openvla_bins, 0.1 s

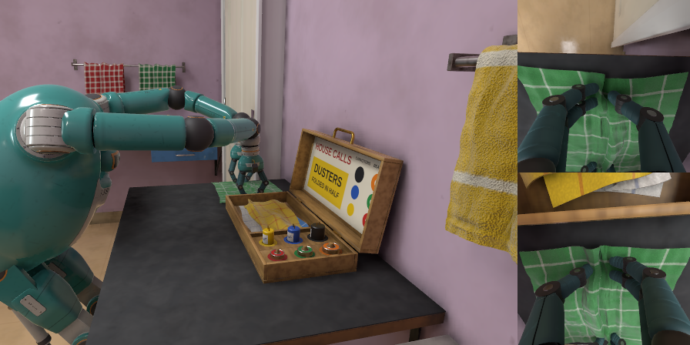R -23 79 1257, 3 96 27, -97 10 -23, 21, tips 0 -23 146, 12 16 147, -12 15 146. L -67 33 1430, -1 97 26, 97 -5 22, 12, tips 0 15 146, 12 -15 147, -12 -15 146. Base. Camera 413, 2 -97 -25

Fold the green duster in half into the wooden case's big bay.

130 128 128 128 128 128 41 128 128 128 128 128 128 128 128 128 128 128 128 128 128 128 19 128 128 128 128 128 128 128 128 128 128 128 128
